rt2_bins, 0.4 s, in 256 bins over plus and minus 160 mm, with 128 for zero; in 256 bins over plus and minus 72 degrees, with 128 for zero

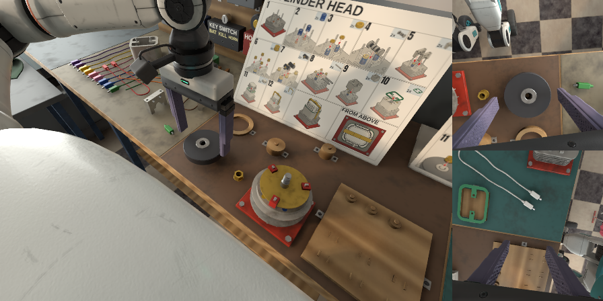R 364 -220 992, 0 0 -100, -100 1 0, 70. L 349 284 914, 0 0 -100, -3 100 0, 114. Base. Camera 130 47 1253, 50 39 -77, 61 -79 0

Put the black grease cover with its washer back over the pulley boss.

0 128 128 128 128 128 128 116 128 128 124 128 128 128 29 128 128 128
